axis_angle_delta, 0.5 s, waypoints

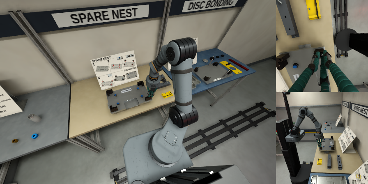R 464 -101 106, 0 0 -100, -78 -62 0, 15. Base. Head -17 52. Camera 12 147 785, 59 -18 -78, -29 -96 0

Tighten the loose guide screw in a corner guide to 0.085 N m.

position: 0.0 0.0 0.0; rotation: 0.00 0.00 -1.00 54.2; gripper: 0.0
